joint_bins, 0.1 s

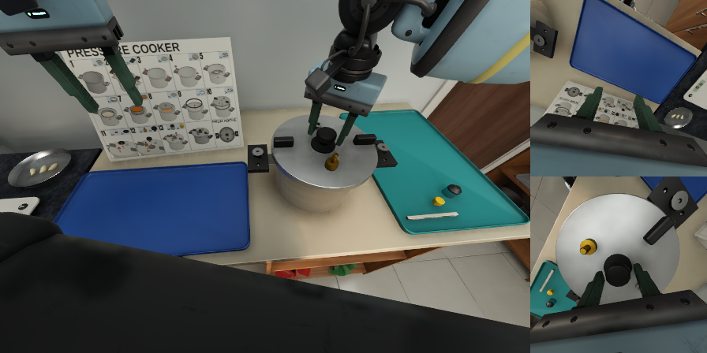R joints 132 21 -91 92 -74 95 -86, 492 -61 178, 1 0 -100, 38 93 0, 52. L joints 143 59 -83 112 116 -112 -94, 397 298 270, 0 0 -100, -46 89 0, 56. Torso joints 423. Base. Camera 178 13 423, 59 11 -80, 18 -98 0

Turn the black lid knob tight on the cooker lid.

127 128 129 128 127 128 118 33 128 128 128 128 128 128 128 129 128 128 128 128
